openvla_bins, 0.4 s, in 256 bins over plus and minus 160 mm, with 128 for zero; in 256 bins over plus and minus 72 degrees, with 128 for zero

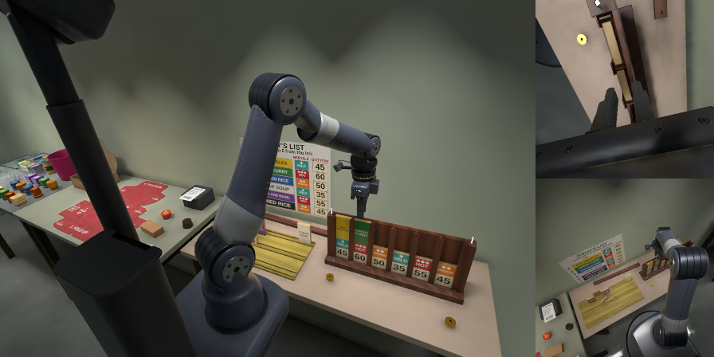R 299 104 890, 11 88 46, 45 -46 76, 22. Base. Camera 764, -11 -88 -46

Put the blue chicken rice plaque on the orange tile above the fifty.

73 101 148 123 87 106 71 128 128 128
